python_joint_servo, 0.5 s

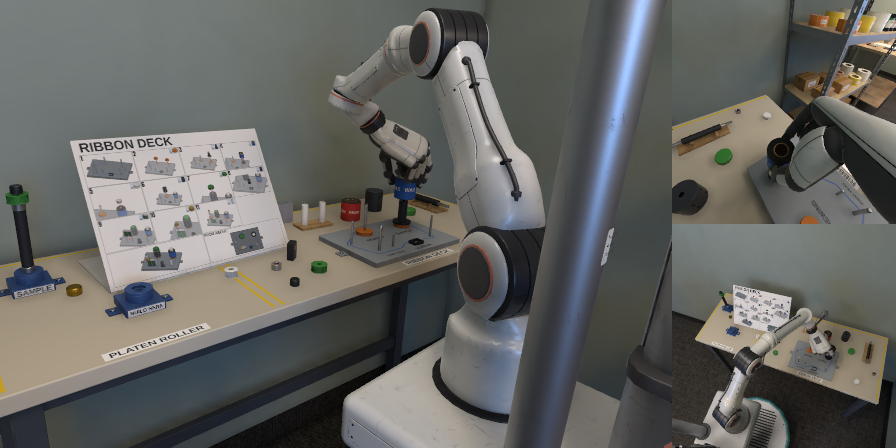R joints 25 33 78 -74 92 121, 583 -448 144, 24 -41 -88, -86 -51 0, 30, tips 21 31 177, 21 101 178, 9 64 89, -15 61 80, -31 59 73. Torso joints 428. Base. Camera -204 604 450, 67 -67 -32, -70 -71 5
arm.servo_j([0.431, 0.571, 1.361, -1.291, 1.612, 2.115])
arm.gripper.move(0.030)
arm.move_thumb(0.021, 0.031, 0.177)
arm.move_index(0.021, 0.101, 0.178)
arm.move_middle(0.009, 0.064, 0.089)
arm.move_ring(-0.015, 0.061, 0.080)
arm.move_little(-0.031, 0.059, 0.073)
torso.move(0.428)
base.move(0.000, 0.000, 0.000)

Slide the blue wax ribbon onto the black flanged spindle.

arm.servo_j([0.427, 0.581, 1.364, -1.299, 1.612, 2.125])
arm.gripper.move(0.015)
arm.move_thumb(0.023, 0.055, 0.172)
arm.move_index(0.025, 0.078, 0.173)
arm.move_middle(0.009, 0.063, 0.090)
arm.move_ring(-0.014, 0.061, 0.079)
arm.move_little(-0.030, 0.059, 0.073)
